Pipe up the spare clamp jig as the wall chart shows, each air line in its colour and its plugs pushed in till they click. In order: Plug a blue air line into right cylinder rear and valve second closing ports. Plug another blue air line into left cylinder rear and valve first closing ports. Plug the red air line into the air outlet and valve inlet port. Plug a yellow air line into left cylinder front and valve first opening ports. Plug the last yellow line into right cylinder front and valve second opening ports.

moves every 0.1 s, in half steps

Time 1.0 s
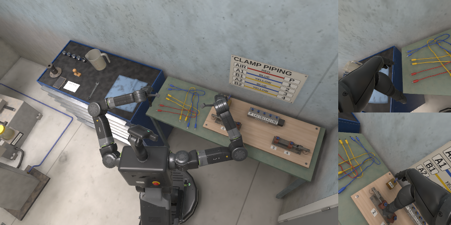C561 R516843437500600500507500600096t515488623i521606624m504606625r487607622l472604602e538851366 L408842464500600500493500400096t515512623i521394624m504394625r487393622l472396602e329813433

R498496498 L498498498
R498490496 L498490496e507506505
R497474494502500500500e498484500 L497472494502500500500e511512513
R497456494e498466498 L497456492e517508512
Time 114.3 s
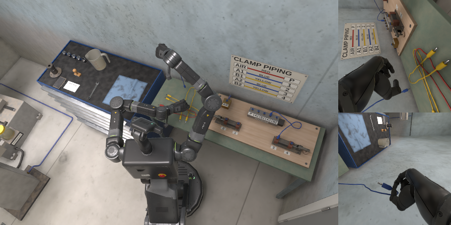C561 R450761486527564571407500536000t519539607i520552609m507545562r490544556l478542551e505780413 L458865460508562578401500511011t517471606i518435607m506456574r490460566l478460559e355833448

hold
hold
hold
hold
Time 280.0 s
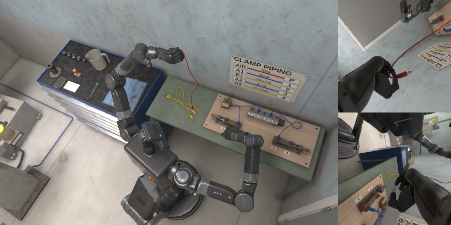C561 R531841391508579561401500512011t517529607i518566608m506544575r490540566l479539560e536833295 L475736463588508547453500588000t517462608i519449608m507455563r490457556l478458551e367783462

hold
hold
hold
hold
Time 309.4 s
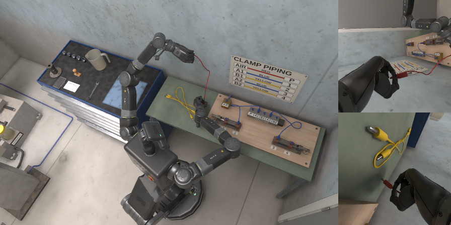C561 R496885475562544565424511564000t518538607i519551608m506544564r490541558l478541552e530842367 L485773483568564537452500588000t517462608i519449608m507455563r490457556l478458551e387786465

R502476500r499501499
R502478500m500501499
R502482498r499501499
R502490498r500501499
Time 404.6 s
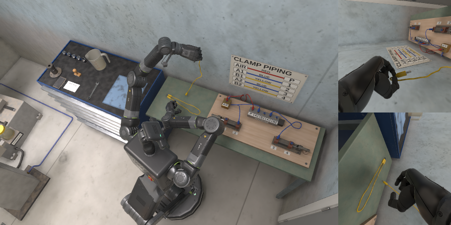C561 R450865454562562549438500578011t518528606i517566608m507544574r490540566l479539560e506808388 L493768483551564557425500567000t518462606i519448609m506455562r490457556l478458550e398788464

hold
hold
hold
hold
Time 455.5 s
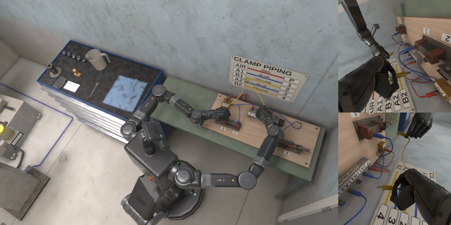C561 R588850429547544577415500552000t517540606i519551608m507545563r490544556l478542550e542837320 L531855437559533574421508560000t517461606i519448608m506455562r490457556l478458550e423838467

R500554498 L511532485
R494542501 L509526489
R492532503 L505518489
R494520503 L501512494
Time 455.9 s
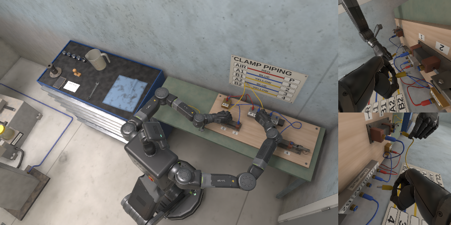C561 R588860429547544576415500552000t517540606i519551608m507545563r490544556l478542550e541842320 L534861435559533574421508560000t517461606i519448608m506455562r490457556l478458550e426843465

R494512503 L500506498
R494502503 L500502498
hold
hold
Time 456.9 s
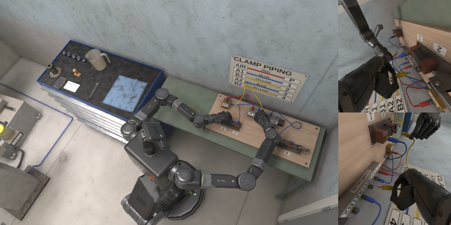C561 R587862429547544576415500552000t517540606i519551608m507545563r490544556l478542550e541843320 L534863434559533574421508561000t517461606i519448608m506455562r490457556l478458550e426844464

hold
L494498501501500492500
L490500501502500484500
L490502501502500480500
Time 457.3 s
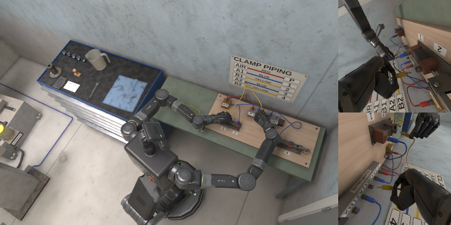C561 R588862429547544576415500552000t517540606i519551608m507545563r490544556l478542550e541843320 L533863435561529574421512561000t517461606i519448608m506455562r490457556l478458550e425847465

L490500501502500480500
L490500499502500480500e492530499
L490502501502500480500
L494506501
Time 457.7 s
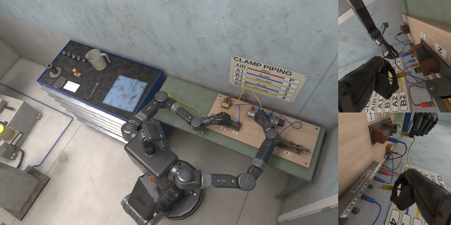C561 R588862429547544576415500552000t517540606i519551608m507545563r490544556l478542550e541844320 L532864435565518574424523561000t517462606i519449608m506455562r490457556l478458550e422854465

L496508500502500496500
L498508500
L498508500
L498508500
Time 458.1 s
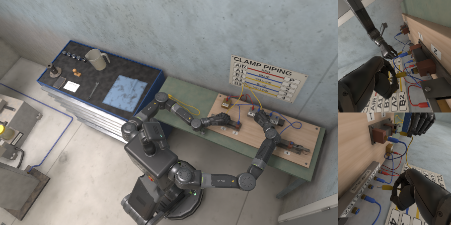C561 R588862429547544576415500552000t518540606i519551608m507545563r490544556l478542550e541843320 L532866435565517574424523561000t517462606i519449608m506455562r490457556l478458550e422856464

L496508500
L496506500
L496506500
L498508500
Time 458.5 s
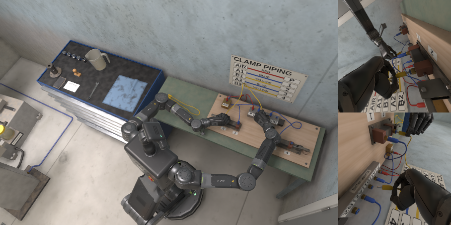C561 R587862429547544576415500552000t518540606i519551608m507545563r490544556l478542550e541843320 L532867435565517574424523561000t517461606i519448608m506455562r490457556l478458550e422858464

R498496502 L498512500t502487493i502512492
R501496508504498502500e501498510 L498516500t503485491i503514490
R506492518508498503500 L498518500t503483490i503516488
R515488531515496507500 L496520500t504482488i504518486
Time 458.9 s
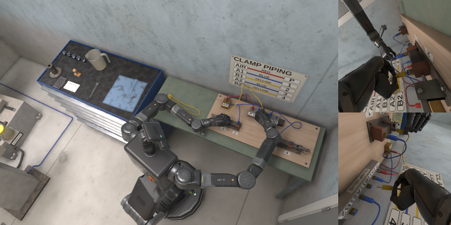C561 R588862431546543578414498552000t518540606i519551608m507545563r490544556l478542550e541843322 L532869435565516574424524561000t516461606i519448608m506455562r490457556l478458550e421859464

R520486544521494510500e495530571 L496524500t504480486i505520484
R523492546521494512500e490534583 L498530502t505479485i505521483
R520502542519496510500t501511493i502489492e488528582 L498530502
R513512529515498507500t501510494i502490493e488522561 L496526500
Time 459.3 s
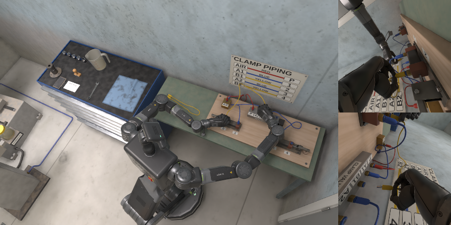C561 R592860440539534586413483546000t518540606i519551608m507545563r490544556l478542550e540849338 L532870435565516574425524561000t516461606i519448608m506455562r490457556l478458550e421861463

R506522516508498503500e490520537 Lt505479485
R503520506e494516519
R500514502e497512506
hold
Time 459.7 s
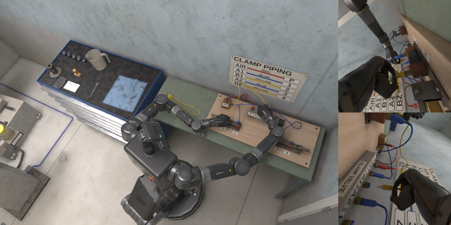C561 R593865442538531587413480545000t517540606i519551608m507545563r490544556l478542550e538853344 L532870435565516574425524561000t516461606i519447608m506455562r490457556l478458550e421861463

hold
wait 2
R500498502
hold
R500500502
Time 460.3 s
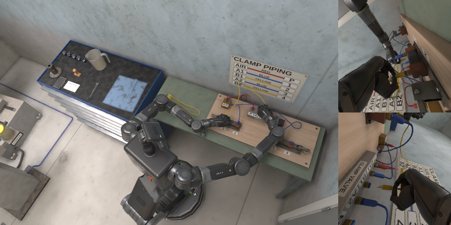C561 R593865442538531587413480545000t517540606i519551608m507545563r490544556l478542550e538853344 L532870435565516574425524561000t516461606i519447608m506455562r490457556l478458550e421861463

hold
R500498502
hold
hold
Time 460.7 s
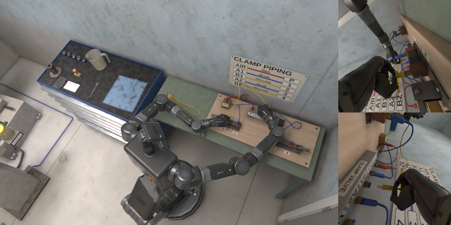C561 R594865442538531587413480545000t517540606i519551608m507545563r490544556l478542550e538853345 L532870435565516574425524561000t516461606i519447608m506455562r490457556l478458550e421861463

R500504502
R500510502
R500514502
R500514500
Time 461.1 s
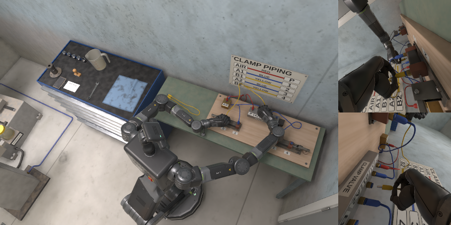C561 R594867442538531587413480545000t517540606i519551608m507545563r490544556l478542550e537853346 L532870435565516574425524561000t516461606i519447608m506455562r490457556l478458550e421861463

R500510500
R500508500
R500506502
R500508500
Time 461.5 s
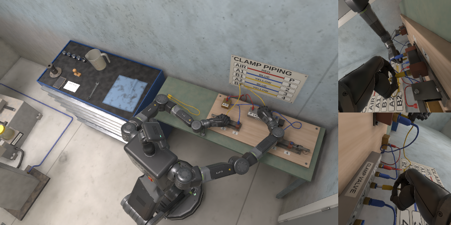C561 R594869442538531587413480545000t517540606i519551608m507545563r490544556l478542550e537854346 L532870435565516574425524561000t516461606i519447608m506455562r490457556l478458550e421861463

R500508500
R500508500
R502506500
R504508500t502513492i503488491
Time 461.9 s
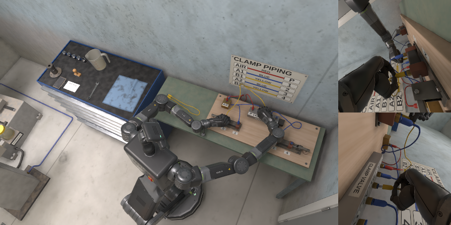C561 R594870442538531587413480545000t517540606i519551608m507545563r490544556l478542550e537854347 L532870435565516574425524561000t516461606i519447609m506455562r490457556l478458550e421861463

R504508500t502515491i503486490
R506510497t503517489i504484488
R504516498t503518488i504483487
R502520500t504520486i505481485
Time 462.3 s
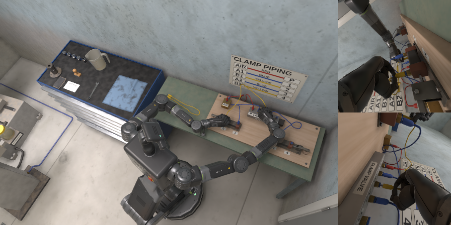C561 R595871441538531587413480545000t517540606i519551608m507545563r490544556l478542550e536853349 L532870435565516574425524561000t516461606i519447609m506455562r490457556l478458550e421861463

R500524502t504521485i505480484
R500528500 L498526502
R500534500
R502538500 L498526502
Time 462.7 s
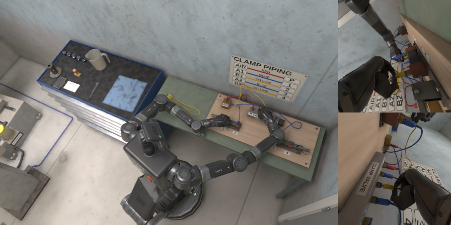C561 R595873442538530588413480545000t517541606i519551608m507545563r490544556l478542550e536854350 L532870435565516574425524561000t516461607i519447609m506455562r490457556l478458550e421861463

R502536500
hold
hold
R500520500 L498516502
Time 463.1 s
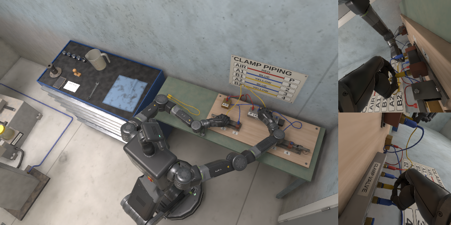C561 R595873442538530588413480544000t517541606i519551608m507545563r490544556l478542550e535853352 L532870435565515574425524561000t516460607i519447609m506455562r490457556l478458550e421861463

R500508500 L498506502500500502500
R500498500500500500500 L498496500e502492502
R498488500 L498488500t505479484e502488502
R496488500 L496486500500500498500e502492500
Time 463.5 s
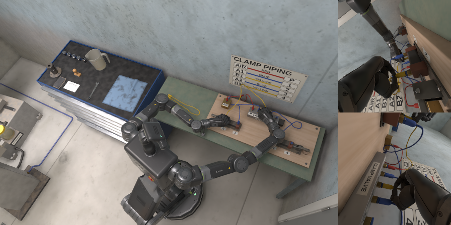C561 R595873442538531587413480545000t517540606i519551608m507545563r490544556l478542550e536854349 L532870434565516574424523561000t516461607i519448609m506455562r490457556l478458550e422860464

L496488500t504482488i504519486
Rt503519487i504482486 Li504518486
Rt504521485i505480484 Lt504480486i505520484
Lt504478484i505521482
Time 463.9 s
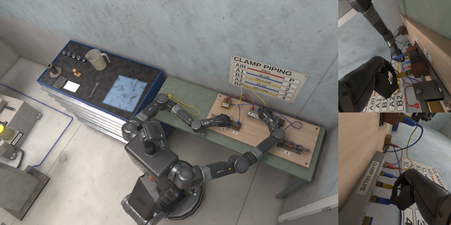C561 R596872442538531587413480545000t518540606i519550608m507545563r490544556l478542550e536855347 L532870434565516574425524561000t517461607i519448609m506455562r490457556l478458550e421859464

hold
R494494499 L496496498
hold
hold
hold
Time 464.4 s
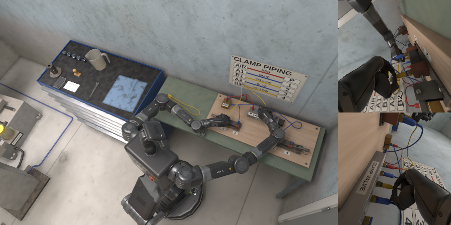C561 R596872442538530588413480545000t518540606i519550608m507545563r490544556l478542550e536855347 L532870434565516574425524561000t516461606i519448608m506455562r490457556l478458550e421860464

Li505521483
Rt503516489i504485488m500500502r500499501l501500501 Lt504483488i504516487m500500502r500500501l500501501
Rt501504497i501498496m500497504r500497505l501499503 Lt502495497i501503495m500503504r500503503l501501503
Rt500493500i499510500m500499506r500497508l501499505 Lt501506501i499491499m500501509r500502506l501502507
Rt500490502i498513501m500500509r500499505l501498507 Lt501509502i499488500m500501510r500502509l501502505
Rt500489502i498513501r500500502 Lt501510502i498488500l500501503
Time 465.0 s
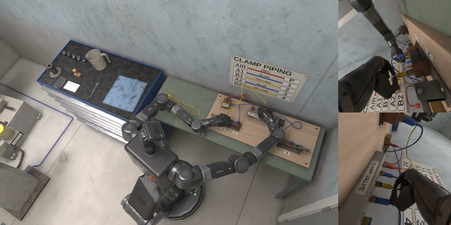C561 R595871442538530588413480544000t518536606i519558607m507543569r490541563l479540555e536854348 L532868435565515574425525561001t518465607i519441607m506457571r490460562l479461556e421859464

Rt499491500m500500502r500500502l500499504 Lt500505500i499494501m500500502r500500504l500500502
Rt499493500i500501500m500500502 Lt500501499i500499500m500500501l500500502
Rt499492500i500501500r500500502
R497500492t499492501r500500502 L496498496t500499499l500500502
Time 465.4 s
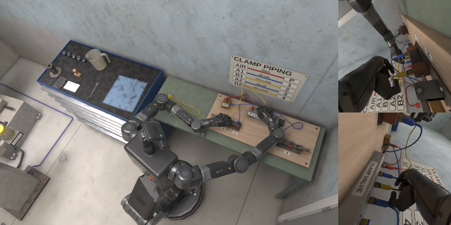C561 R595871443537530588413479544008t518530605i518564608m507543573r490541565l478539559e536854348 L532869434565516574425524561008t518470607i518436608m506457574r490460566l478461558e422859464

R497498486t499492501i500502500 L491492495i500501500
R496488476 L485482487
R493474467 L480472478
R486454459498500500500t498495501 L473458472500498502500
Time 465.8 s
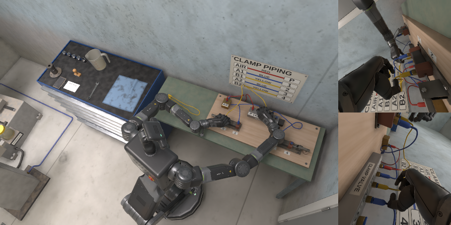C561 R594868439538530588413480545016t517524606i518566608m507543574r490541566l478539559e538856341 L529866432565516574425524561008t518469606i518437608m506457574r490460566l478461560e422858464

R474440460496498500500t500502500 L469444473502498504500
R460432460492496499500t500505500 L468440485505498508500e509450509
R450432457488492499500 L468444497507496513500
R437434452482488500500e507462433 L467460507510492521500
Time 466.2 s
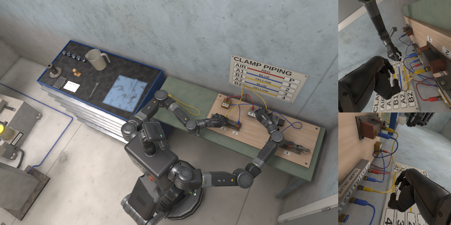C561 R587856430536535587412482543013t517527606i518566608m507543574r490541566l478539559e540853325 L523855428563517576422518560008t518469606i518437608m506457574r490460566l478461560e423849466

R429440449478484500500e504456437 L465476515515490527500
R423450449476484500500e501460446 L464486522517490530500
R419456448476482500500e499464454 L462490524517488532500
R416464446474482501500 L464492524517488532500
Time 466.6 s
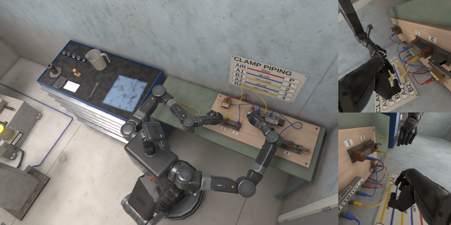C561 R571845418526549583407489536012t517528606i518566608m507543574r490541566l478539559e540845312 L516852432553521583417493555008t518469606i518437608m506457574r490460566l478461560e423837468

R416472446474482501500 L466492523517490530500
R412480444474482501500 L464490524517488530500
R412488444474482499500 L464490524517488530500
R412490442474482499500e490478463 L464492524517488532500
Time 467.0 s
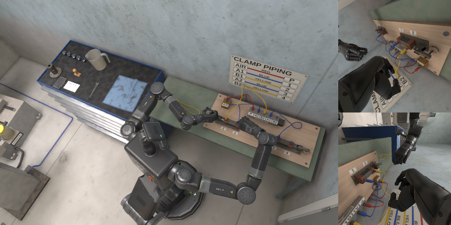C561 R555842407518562576404495527012t517528606i518566608m507543574r490541566l478539559e539840304 L509850437542520588417470547008t518469606i518437608m506457574r490460566l478461560e422828468

R412490444474484501500 L464492526515488533500
R419492450476484502500 L464492524515490533500
R429494457480486502500 L464494524513492533500
R449494469486488501500 L466498525511492533500
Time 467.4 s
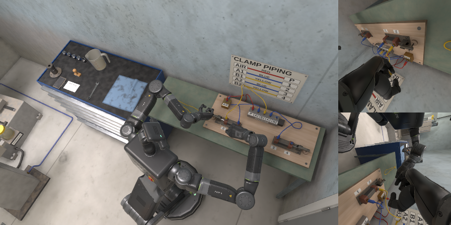C561 R536841394510576564401499515012t517528606i518566608m507543574r490541566l478539559e537837298 L500849443530519594426443535008t518469606i518437608m506457574r490460566l478461560e422821467

R466494479490492501500 L464502526507494535500e496474496
R481496490494496501500 L464504526506496536500e492474499
L464506526504496536500
L464506526504496538500
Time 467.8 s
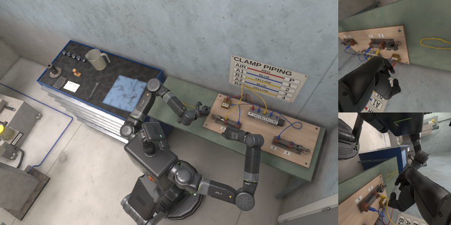C561 R532841391507579561401500512012t517528606i518566608m507543574r490541566l478539559e537836297 L493850448522521595442424530008t518469606i518437608m506457574r490460566l478461560e420816467

L464508524504496538500
L464508524504496536500
L464508526504496538500e495470494
L464508526504496538500e495460488
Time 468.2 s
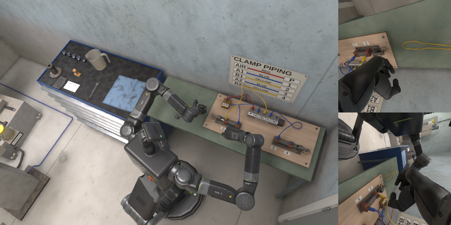C561 R532841391507579561401500512012t517528606i518566608m507543574r490541566l478539559e537836297 L485853454513523596465410526008t518469606i518437608m506457574r490460566l478461560e419813467

L464506524504496536500e497458486
L464508524502496536500e497466488
L464508526498498536500e495476492
L462506526493498535500e488476497
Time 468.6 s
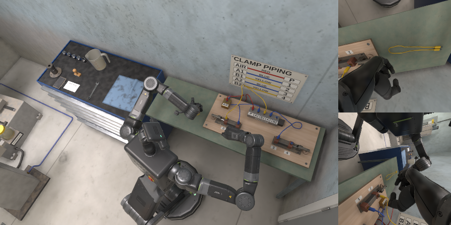C561 R532841391507579561401500512012t517528606i518566608m507543574r490541566l478539559e537836297 L478855459505525597491404525008t518469606i518437608m506457574r490460566l478461560e417805465

L462506526489498533500e487474495
L462504526485500534500e484474498
L464506526481500532500e484488504
L465506528479500532500e482488504
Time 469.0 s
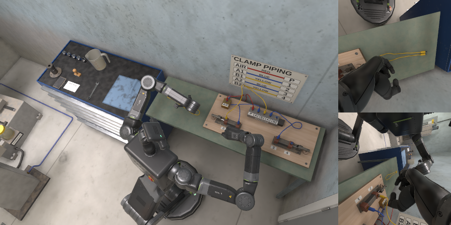C561 R532841391507579561401500512012t517528606i518566608m507543574r490541566l478539559e537836297 L470857464497535594514407535008t518469606i518437608m506457574r490460566l478461560e414801465

L465508528479500532500t500502500i500498500e486488501
L464504526481502530500t499508500i499493500e490484497
L464504526481502530500t499512501i498488500e494488497
L464506526479500532500t498513502i498486501e498502502
